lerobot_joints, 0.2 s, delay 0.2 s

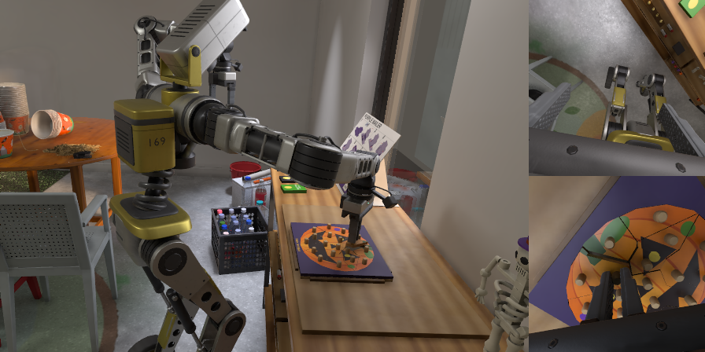R joints 82 92 -96 113 -95 77 92, 329 -436 58, 0 0 -100, -94 -34 0, 11. L joints -16 135 48 126 -42 82 -122, 288 184 310, 0 0 -100, 0 -100 0, 110. Torso joints 382. Base. Camera -435 -988 549, 59 73 -34, 79 -61 6
{"right_j1.pos": 81.9, "right_j2.pos": 91.7, "right_j3.pos": -95.6, "right_j4.pos": 112.8, "right_j5.pos": -95.3, "right_j6.pos": 77.4, "right_j7.pos": 92.1, "right_grip.pos": 10, "left_j1.pos": -16.2, "left_j2.pos": 135.3, "left_j3.pos": 48.0, "left_j4.pos": 125.9, "left_j5.pos": -41.7, "left_j6.pos": 81.7, "left_j7.pos": -121.9, "left_grip.pos": 100, "t1.pos": 382.4, "forward.pos": 0.0, "left.pos": 0.0, "turn_left.pos": 0.0}

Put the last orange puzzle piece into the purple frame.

{"right_j1.pos": 80.5, "right_j2.pos": 91.0, "right_j3.pos": -96.6, "right_j4.pos": 112.0, "right_j5.pos": -96.1, "right_j6.pos": 75.1, "right_j7.pos": 92.2, "right_grip.pos": 0, "left_j1.pos": -16.2, "left_j2.pos": 135.3, "left_j3.pos": 48.0, "left_j4.pos": 125.9, "left_j5.pos": -41.7, "left_j6.pos": 81.7, "left_j7.pos": -121.9, "left_grip.pos": 100, "t1.pos": 382.5, "forward.pos": 0.0, "left.pos": 0.0, "turn_left.pos": 0.0}
